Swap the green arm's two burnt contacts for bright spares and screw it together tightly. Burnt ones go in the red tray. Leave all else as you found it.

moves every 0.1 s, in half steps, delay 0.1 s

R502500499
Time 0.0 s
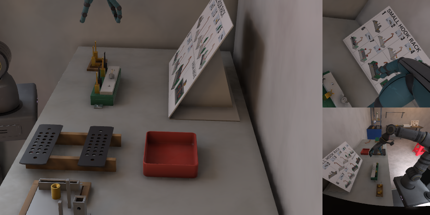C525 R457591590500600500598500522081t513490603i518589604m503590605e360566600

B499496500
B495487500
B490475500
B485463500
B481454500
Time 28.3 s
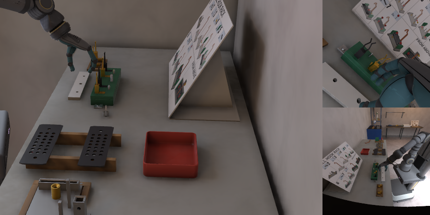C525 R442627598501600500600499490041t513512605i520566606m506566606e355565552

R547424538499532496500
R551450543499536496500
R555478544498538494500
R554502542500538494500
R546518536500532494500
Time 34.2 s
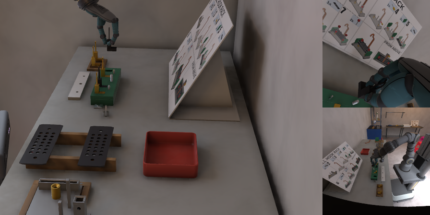C525 R464610592505600498589495455005t512528604i521546606m505545605e374565554

R551498357
R553500357
R553500357
R553498357
R553498357
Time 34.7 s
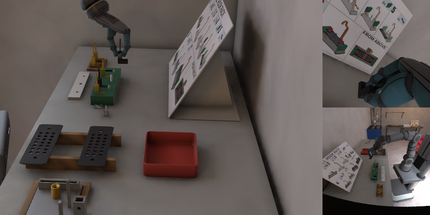C525 R475609564504600498589495455005t512528604i521546606m505545605e373565551

R552498355
R552500355t502507498i498493498
R552500355
R553500357e552516457
R551500357
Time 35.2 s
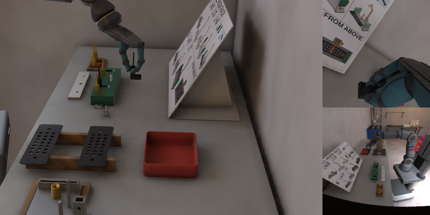C525 R485609535504600498589495455004t512528604i521546606m505545605e381567545

R551498357
R551500357
R551504359
R551518364
R546538369498502499500
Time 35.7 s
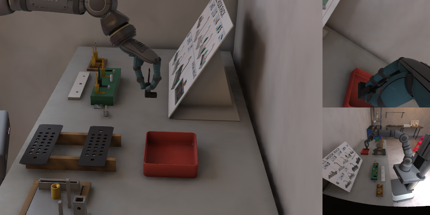C525 R495609508504600498589495455004t512528604i521546606m505545605e394574534

R542560383
R536578397
R529580422t503507498i497492497
R520570448
R510550472
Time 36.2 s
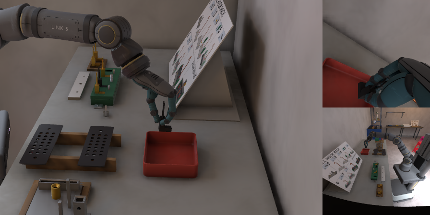C525 R503622487505600498589495454004t512528604i521546606m505545605e404584525

R504528486m500501500
R501512496500500500500
hold
R500500500
hold
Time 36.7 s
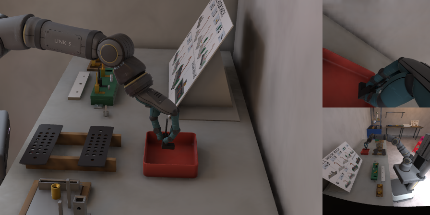C525 R504627484505600497589495454005t512528604i521546606m505545605e404585524

hold
Rm500497499
hold
R501498502
hold
Rm500499500
hold
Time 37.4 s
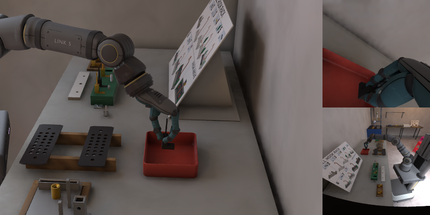C525 R504627484505600497589495454004t512528604i521546606m505544604e404585524

hold
R498504501501500498500
R496510499503500495500
R493526498504500493500
R495542497503500491500
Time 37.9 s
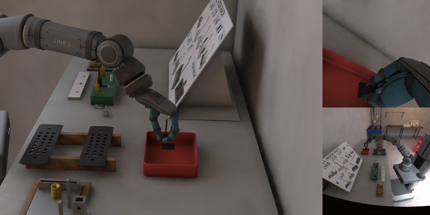C525 R503628484506600498589494454004t512528604i521546606m505544605e403584524

R498552499
R498550501
R498538501
R500524500
R500512500
